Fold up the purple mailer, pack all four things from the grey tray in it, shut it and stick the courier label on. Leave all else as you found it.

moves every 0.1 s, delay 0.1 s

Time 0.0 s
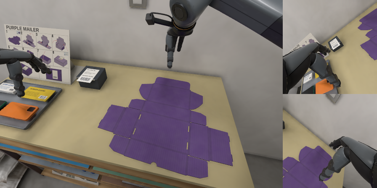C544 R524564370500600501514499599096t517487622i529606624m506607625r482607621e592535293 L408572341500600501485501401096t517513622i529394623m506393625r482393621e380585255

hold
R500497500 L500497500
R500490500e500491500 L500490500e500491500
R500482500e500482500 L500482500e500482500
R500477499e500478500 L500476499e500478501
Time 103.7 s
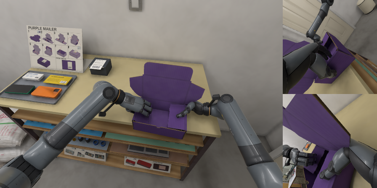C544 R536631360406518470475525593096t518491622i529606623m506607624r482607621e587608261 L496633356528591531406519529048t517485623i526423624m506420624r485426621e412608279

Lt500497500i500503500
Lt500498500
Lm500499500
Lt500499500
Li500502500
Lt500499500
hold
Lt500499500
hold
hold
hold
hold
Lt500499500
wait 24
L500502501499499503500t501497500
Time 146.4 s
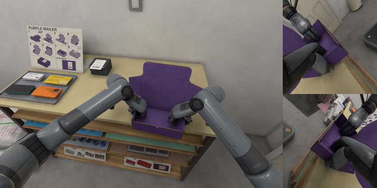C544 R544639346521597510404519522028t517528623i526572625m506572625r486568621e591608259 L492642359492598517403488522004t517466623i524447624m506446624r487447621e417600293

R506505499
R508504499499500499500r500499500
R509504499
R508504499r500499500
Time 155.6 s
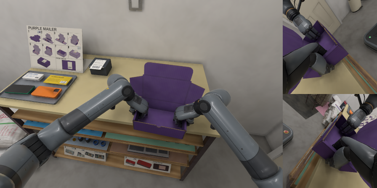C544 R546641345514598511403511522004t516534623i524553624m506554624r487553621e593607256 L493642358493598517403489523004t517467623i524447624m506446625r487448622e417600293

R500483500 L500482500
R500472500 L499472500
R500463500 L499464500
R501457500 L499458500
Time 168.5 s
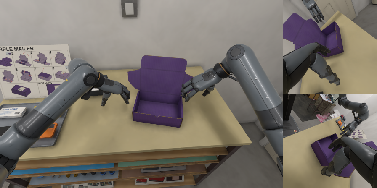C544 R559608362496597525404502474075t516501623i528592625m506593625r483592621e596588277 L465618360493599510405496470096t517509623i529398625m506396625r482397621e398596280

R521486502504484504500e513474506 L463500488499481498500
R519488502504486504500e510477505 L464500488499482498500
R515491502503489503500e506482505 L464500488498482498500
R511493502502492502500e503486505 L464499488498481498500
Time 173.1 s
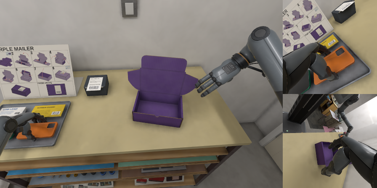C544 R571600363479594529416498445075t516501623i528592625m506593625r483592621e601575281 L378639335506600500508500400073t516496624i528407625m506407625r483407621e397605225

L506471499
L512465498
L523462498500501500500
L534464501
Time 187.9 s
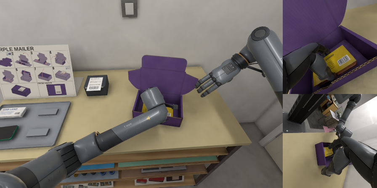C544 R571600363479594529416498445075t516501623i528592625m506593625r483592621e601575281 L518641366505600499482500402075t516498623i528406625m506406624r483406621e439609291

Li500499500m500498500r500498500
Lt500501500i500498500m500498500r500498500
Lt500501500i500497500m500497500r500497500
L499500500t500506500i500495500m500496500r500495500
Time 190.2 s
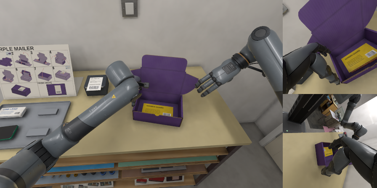C544 R571600363479594529416498445075t516501623i528592625m506593625r483592621e601575281 L484615369506600499482500402092t516508623i529399625m506399624r483399621e416604287

L447500502500499500500
L448500497500497500500
L448500492500497501500
L449501487499497501500
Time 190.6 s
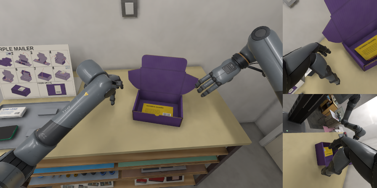C544 R571600363479594529416498445075t516501623i528592625m506593625r483592621e601575281 L464615369506600500484501401092t516508623i529399625m506399624r483399621e407604280

L449501484499496500500
L450501483500496500500
L451502483500496500500
L450502483499495500500
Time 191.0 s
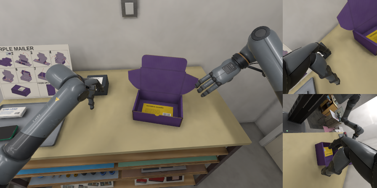C544 R571600363479594529416498445075t516501623i528592625m506593625r483592621e601575281 L439615362506600500490501401092t516508623i529399625m506399624r483399621e395603262

L450501483499496500500
L451501483500496501500
L450502483500496501500
L450502483500496500500
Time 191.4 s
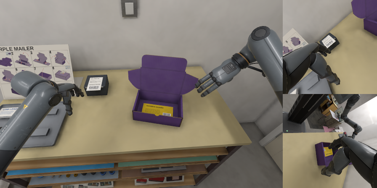C544 R571600363479594529416498445075t516501623i528592625m506593625r483592621e601575281 L419615355506600500496500400092t516508623i529399625m506399624r483399621e391601250

L450502483499496500500
L450501482499496500500
L450501483500496500500
L451502483500496501500
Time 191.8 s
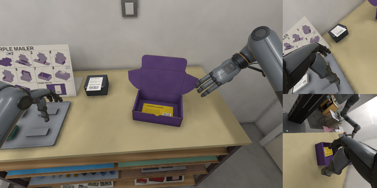C544 R571600363479594529416498445075t516501623i528592625m506593625r483592621e601575281 L395616346506600500502500400092t516508623i529399625m506399624r483399621e389600236

L451502483499496501500
L450501483499496500500
L450501483500496500500
L450502483500495500500
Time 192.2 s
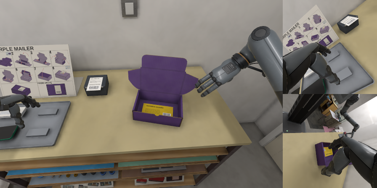C544 R571600363479594529416498445075t516501623i528592625m506593625r483592621e601575281 L375617339506600500507500400092t516508623i529399625m506399624r483399621e388598232

L450502483500496500500
L450504485500496501500
L452509488500496501500
L457516494
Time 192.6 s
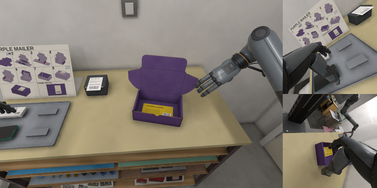C544 R571600363479594529416498445075t516501623i528592625m506593625r483592621e601575281 L353618332506600501514500401092t516508623i529399625m506399624r483399621e387596229

L464521501
L473520503
L481516503
L491509502
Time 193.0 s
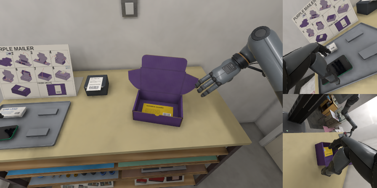C544 R571600363479594529416498445075t516501623i528592625m506593625r483592621e601575281 L337626330506600501516500401092t516508623i529399625m506399624r483399621e385594234

hold
L500499500
hold
L500502500
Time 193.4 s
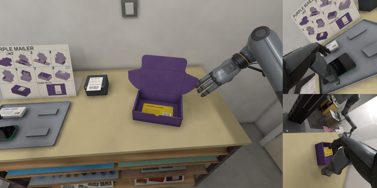C544 R571600363479594529416498445075t516501623i528592625m506593625r483592621e601575281 L334628331505600501516500401092t516508623i529399625m506399624r483399621e385594235

L500510500
L500518499
L501520499
L501519500t500496500i500502500m500503500r500503500
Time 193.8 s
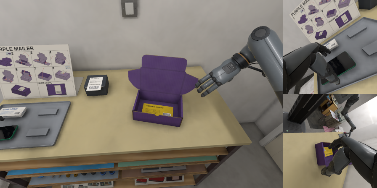C544 R571600363479594529416498445075t516501623i528592625m506593625r483592621e601575281 L334632331505600501516500401092t516508623i529399625m506399624r483399621e386595235

L500516500t500490500i499508500m500509500r501509500
L500513500t500487500i499511500m500512500r501512500
Lt500489500i499510499m500512500r501512500
L500501500t500492500i499510499m500512500r501511500
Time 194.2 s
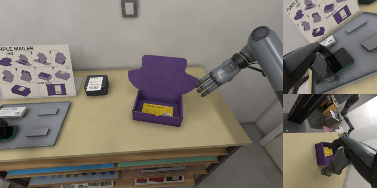C544 R571600363479594529416498445075t516501623i528592625m506593625r483592621e601575281 L334640331505600501516500401072t517497624i528409625m506409624r483409621e387598236

Lt500498500i500499500m500501500r500501500
Lt500492501i500500501r500501500
Lt500485501i500502501m500499500
Lt500483500i500506500m500503500
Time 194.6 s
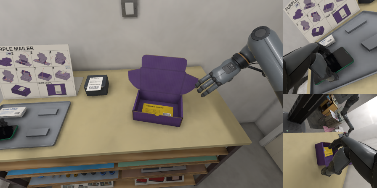C544 R571600363479594529416498445075t516501623i528592625m506593625r483592621e601575281 L334640331505600501516500401069t517496624i527410625m506411625r484412621e387598236

L500498500i500507500
L500491500t500486499m500505499
L501481500
L505471498
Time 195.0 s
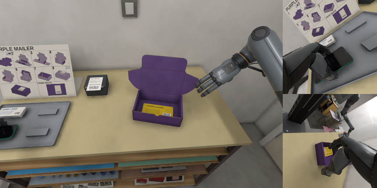C544 R571600363479594529416498445075t516501623i528592625m506593625r483592621e601575281 L334637331505600501516500401068t517494624i527410625m506411625r484411621e387597235

L511465497
L522461497
L532462499
L541473504499502500500
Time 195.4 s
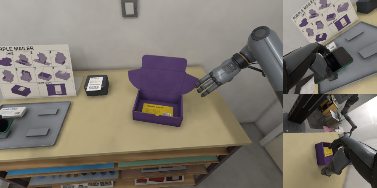C544 R571600363479594529416498445075t516501623i528592625m506593625r483592621e601575281 L341622330505600501516501401068t517495624i527411625m506411624r484411621e386595231

L548485510499503499500
L551493515500504499500
L551497517500504500500
L550498517500504500500
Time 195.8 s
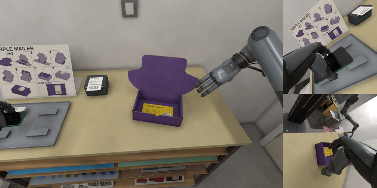C544 R571600363479594529416498445075t516501623i528592625m506593625r483592621e601575281 L359616334505600500512500401068t517495624i527411625m506411624r484411621e387596230

L551498517500504499500
L551498517500504499500
L551497517501504500500
L551498516501504500500
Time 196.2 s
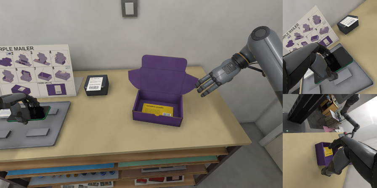C544 R571600363479594529416498445075t516501623i528592625m506593625r483592621e601575281 L385616343505600500505500400067t517495624i527411625m506411624r484411621e389599236

L551498517500504500500
L551498517500504500500
L551498517500505500500
L551498516500505499500
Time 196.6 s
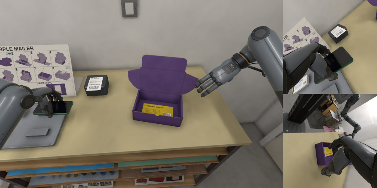C544 R571600363479594529416498445075t516501623i528592625m506593625r483592621e601575281 L404615350505600500500500400067t517495624i527411625m506411624r484411621e389600243

L550497516501504499500
L551497517501504500500
L551498517500504500500
L551498516500504499500
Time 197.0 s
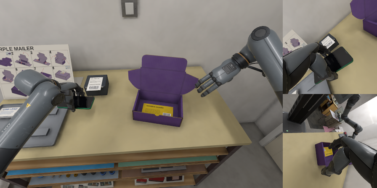C544 R571600363479594529416498445075t516501623i528592625m506593625r483592621e601575281 L427615358505600500493500400067t517495624i527411625m506411624r484411621e392601256

L551498516501504499500
L551498516501504500500
L551497515500504500500
L552498513500504500500
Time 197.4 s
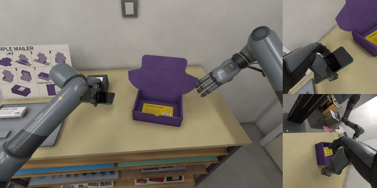C544 R571600363479594529416498445075t516501623i528592625m506593625r483592621e601575281 L449614365505600499488500401067t517495624i527411625m506411624r484411621e399602271

L553498510501503500500
L553498504501502499500
L553499498500502499500
L552500493
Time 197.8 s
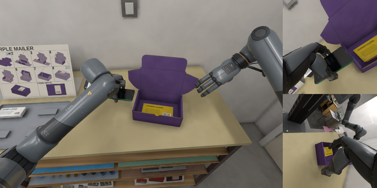C544 R571600363479594529416498445075t516501623i528592625m506593625r483592621e601575281 L473614370505600499483500401067t517495624i527411625m506411624r484411621e410603285

L552500491
L553500490
L552502491501500500500
L547506494
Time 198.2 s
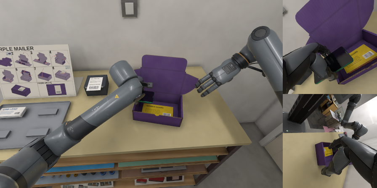C544 R571600363479594529416498445075t516501623i528592625m506593625r483592621e601575281 L496615367505600499482499402067t517495624i527411625m506411624r484411621e424604292

L542510496e526498509
L534511498e520497507
L524509500
L512504500
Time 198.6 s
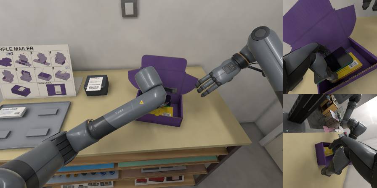C544 R571600363479594529416498445075t516501623i528592625m506593625r483592621e601575281 L515619365505600499482500402067t517495624i527411625m506411624r484411621e436603297

L503500500
hold
hold
hold
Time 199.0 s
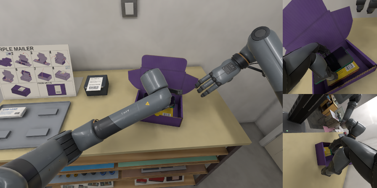C544 R571600363479594529416498445075t516501623i528592625m506593625r483592621e601575281 L518620365505600499482500402067t517495624i527411625m506411624r484411621e438603297

L500514500
L500529501
L500535501
L500532500
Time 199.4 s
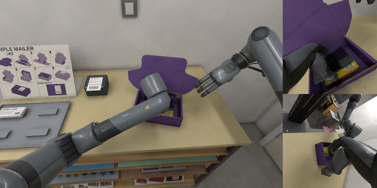C544 R571600363479594529416498445075t516501623i528592625m506593625r483592621e601575281 L518629366505600499482500402067t517494624i527411625m506411624r484411621e438606294

L500526499
L500518500t501490500i500505500m500503500r500502500
L500510500t500497500i500502500m500501500r500501500
Lt500501500i500499500m500499500r500499500
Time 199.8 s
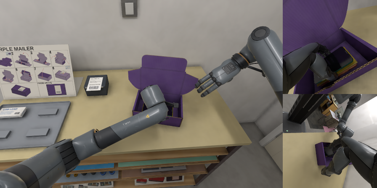C544 R571600363479594529416498445075t516501623i528592625m506593625r483592621e601575281 L518638366505600499482500402068t517495624i527411625m506411624r484411621e437608292

Lt500501500i500498500m500498500r500498500
Lt500501500i500498500m500498500r500497500
Lt500502500i500497500m500497501r500497500
Lt500506500i500495500m500493501r500495500
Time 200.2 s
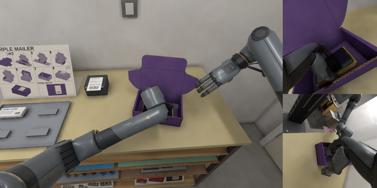C544 R571600363479594529416498445075t516501623i528592625m506593625r483592621e601575281 L518639366505600500482501402071t517497623i528409625m506410623r483409621e437608292

Li500495500m500493501
Lt500503500m500495500
Li500499500m500499500
Li500501500m500501500
